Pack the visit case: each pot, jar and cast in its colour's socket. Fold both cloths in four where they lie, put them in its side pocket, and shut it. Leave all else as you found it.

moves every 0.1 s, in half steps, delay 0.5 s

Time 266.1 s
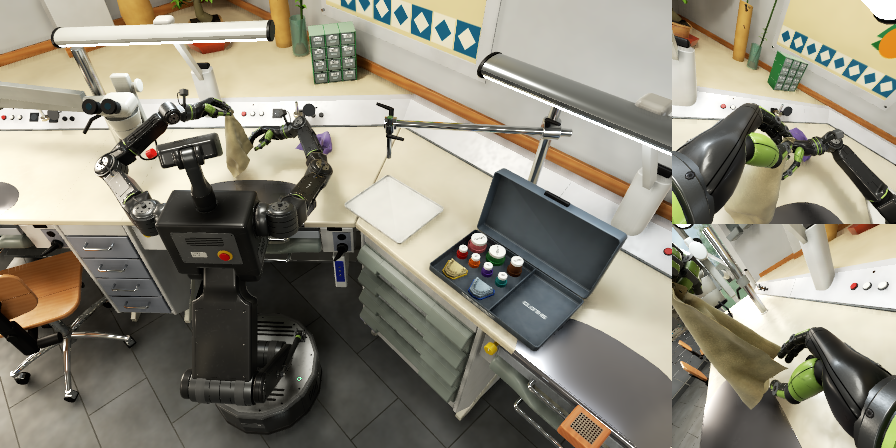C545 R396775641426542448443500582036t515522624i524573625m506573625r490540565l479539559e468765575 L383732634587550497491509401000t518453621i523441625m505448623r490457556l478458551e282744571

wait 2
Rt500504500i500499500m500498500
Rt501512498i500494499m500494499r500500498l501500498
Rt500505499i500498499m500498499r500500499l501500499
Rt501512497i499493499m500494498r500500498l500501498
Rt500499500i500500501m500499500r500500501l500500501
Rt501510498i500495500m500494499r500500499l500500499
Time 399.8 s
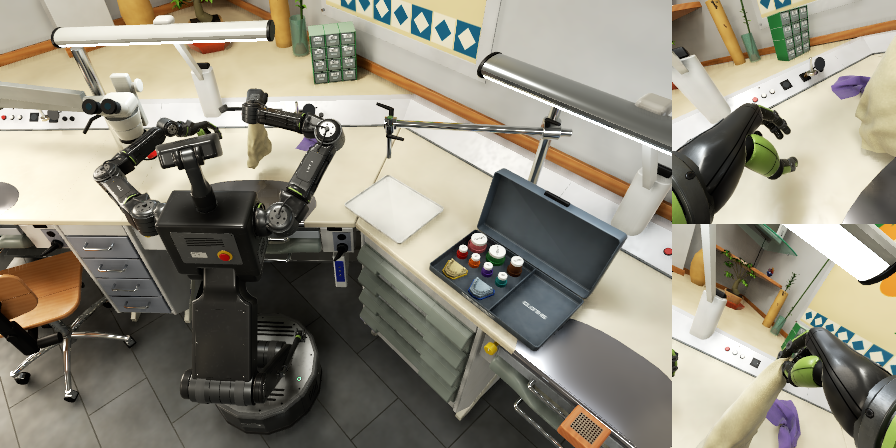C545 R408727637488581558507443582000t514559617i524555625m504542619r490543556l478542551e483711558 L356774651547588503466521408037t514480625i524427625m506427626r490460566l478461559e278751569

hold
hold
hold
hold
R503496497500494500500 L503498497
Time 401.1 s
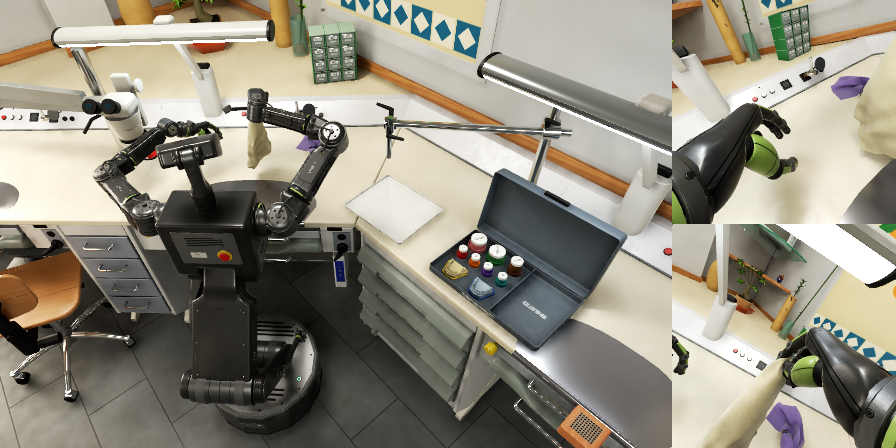C545 R407727636479581555494443582000t514559617i524555625m504542619r490543556l478542551e488714556 L357774650548588502467520408038t514480625i524426625m506426626r490460566l478461559e278751569

R503498497500468500500 L509496492497498497500t500501500m500499500
R501498499500468500500 L509498492497500497500
R501498499501466501500 L511498491496500499500
R501498499501466501500 L511498491496498499500
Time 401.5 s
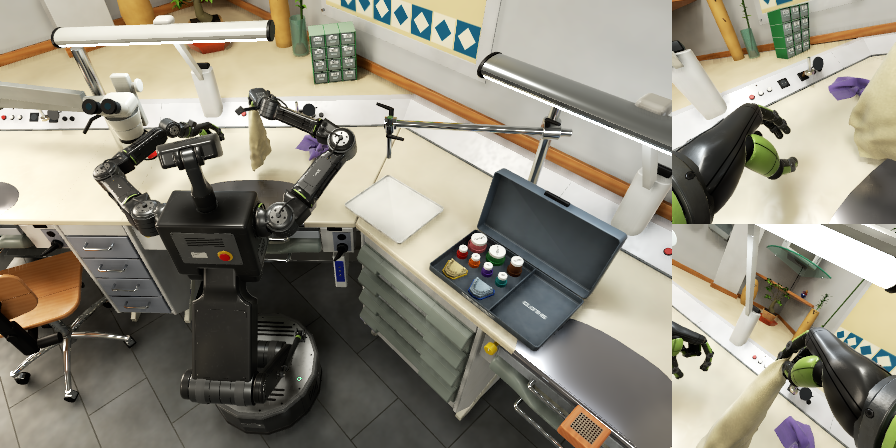C545 R407727636466581548473443578000t513559617i523554624m504542619r490543556l478542551e494719554 L359775649549587501468518407039t515480625i524426625m506426626r490460566l478461559e278750569

R501498499500466500500 L509498492497498497500t500501500
R500500497500466500500 L508498491497498497500
R498500496500466500500 L508498491497500497500
R505498491500466500500 L509498490495500493500
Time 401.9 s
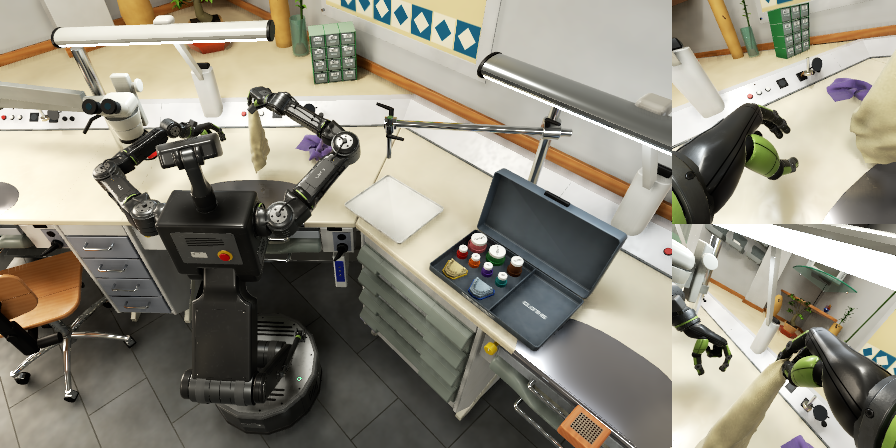C545 R406727635455581538455443569000t513559617i523553624m504542619r490543556l478542551e496723554 L361775647550587499470516406040t515481625i524426625m506426626r490460566l478461559e279749569

R511496488500466500500 L512498487494500489500
R518496486500466500500 L513498485491500486500
R517498483500466500500e481514518 L515498486491500486500
R519498485500466500500 L515498486491500486500
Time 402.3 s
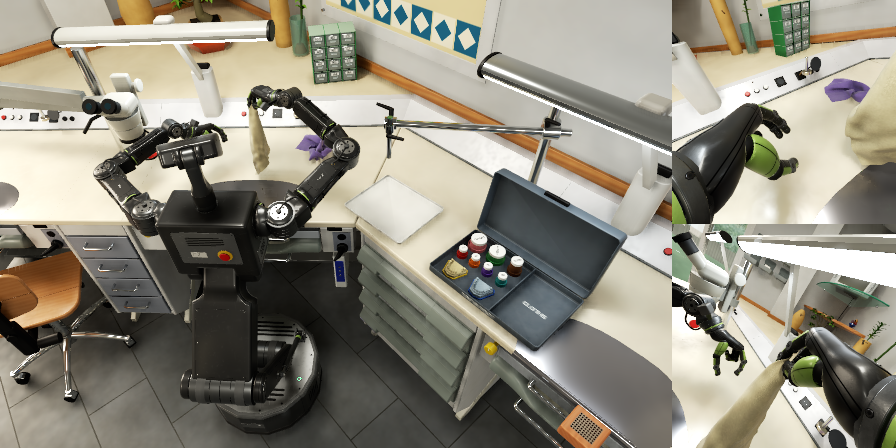C545 R406727635447581525440443556000t513559617i523552624m504542619r490543556l478542551e494732559 L363775646552586497471514405041t515481625i524426625m506425626r490460566l478461559e279749569

R517496483500466500500 L515500486492500485500
R517498483500466500500 L515500486492500485500
R517498483500466500500 L515498486494500486500
R517496483500466500500 L515500486492500488500
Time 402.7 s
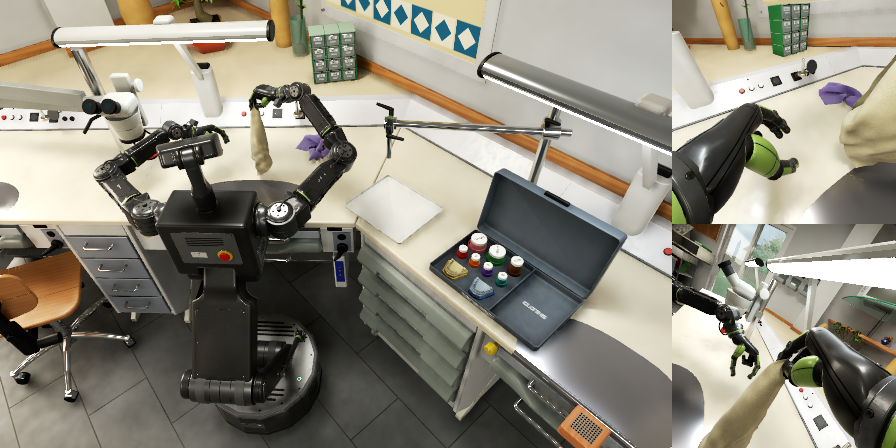C545 R409727632442581511428443539000t513559617i523552624m504542618r490543556l478542551e491737563 L366774643559580492472511405041t515481625i524426625m506425626r490460566l478461559e279751569

R515496484500466500500 L515500486491500486500
R515496484500466500500 L515500486491500486500
R516498485499468499500 L515500486492500485500
R512496487499476499500 L515498486494500486500
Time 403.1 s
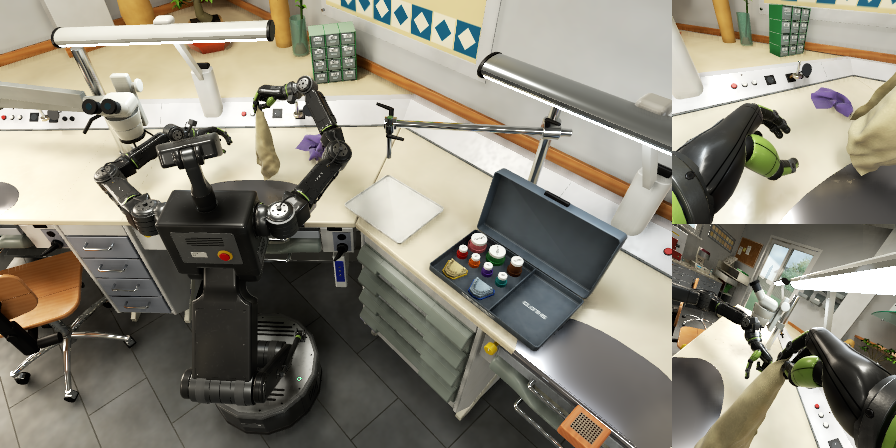C545 R413727628441580496421442519000t513559617i523551623m504542618r490543556l478542551e485738568 L369774641567573487473508404041t515481625i524426625m506425626r490460566l478461559e278753568

R507496490500484500500 L515500486492500488500
R504498493 L515498486491500486500
L516500485491500486500
L513500488495500490500
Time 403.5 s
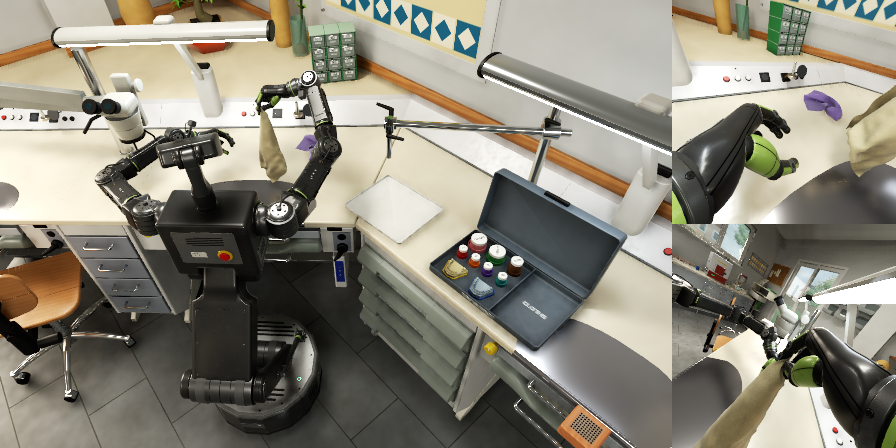C545 R416726625443580482418442499000t513559617i523551623m504542618r490543556l478542551e475736572 L373775638574565483474504404041t515481625i524426625m506425626r490460566l478461559e278756568

R501498496 L508500491498500493500
hold
hold
hold
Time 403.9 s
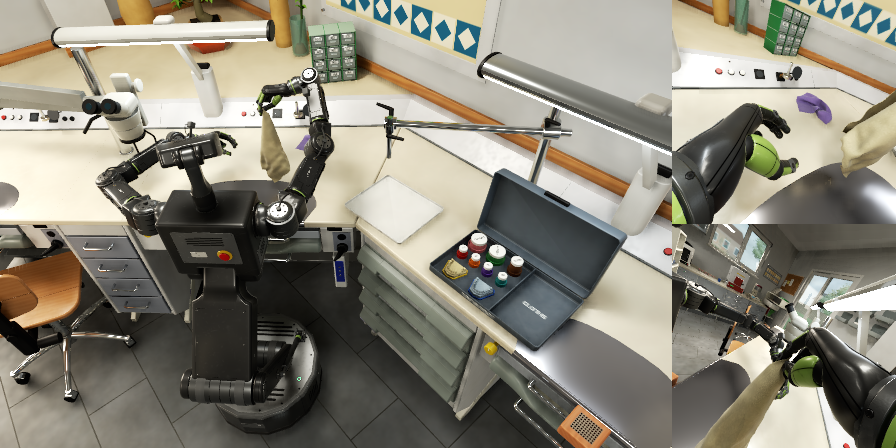C545 R417726624445580478419442493000t513559617i523551623m504542618r490543556l478542551e472734574 L376775635580556479474501403041t515481625i524426625m506425626r490460566l478461559e278758567

hold
hold
hold
L511496499499502499500t500499500
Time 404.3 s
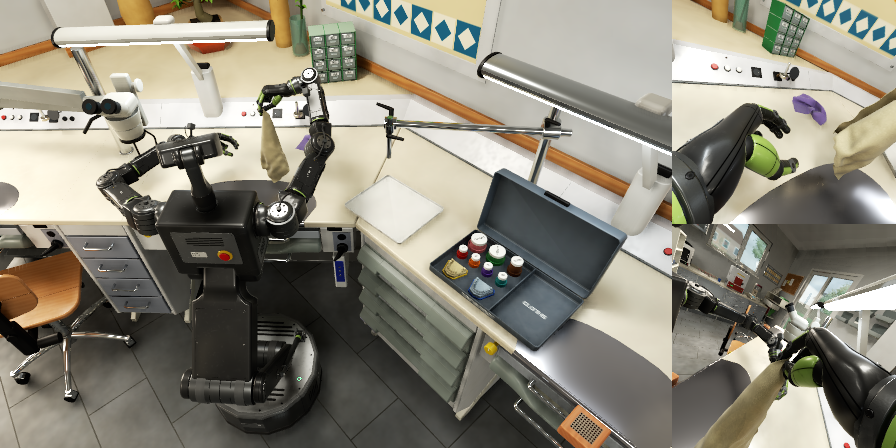C545 R417726624445580478419442493000t513559617i523551623m504542618r490543556l478542551e472734574 L377775634582553478474501403041t515481625i524426625m506425626r490460566l478461559e278759567

L520494502497504497500t500498500i500501500m500502500
L531494504498508496500i500502500
L539492505500508494500i500501500
L544492505498510493500t500494499i500503500m500503499r500500499
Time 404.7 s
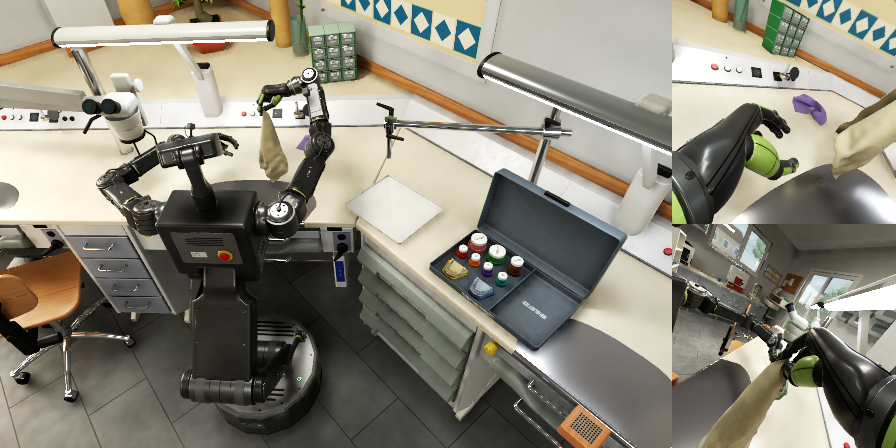C545 R417726624445580478419442493000t513559617i523551623m504542618r490543556l478542551e472734574 L377775635582553478474501403041t515481625i524426625m506425626r490460566l478461559e278759567

L544492505498510493500t500497500i500503500r500499500
L546492506498510493500t500493499i499504500m500504499r500500499e538508526
L546492506497508495500t500498500i500503500m500502500r500500501
L543490506497508495500t500494498i500504499m500503499r500500499
